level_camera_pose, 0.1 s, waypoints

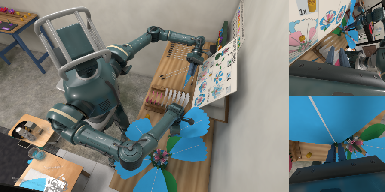R 129 864 366, 1 99 -13, 6 -13 -99, 9. L 274 749 716, -27 57 -77, -81 -57 -14, 17. Base. Camera 1877, -3 81 59, 100 3 0
R532716342501599487506487401009 L568687429473557423419443486017 B500500500

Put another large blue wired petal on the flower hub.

R534719331491599494486493401000 L572693442476562425412453490017
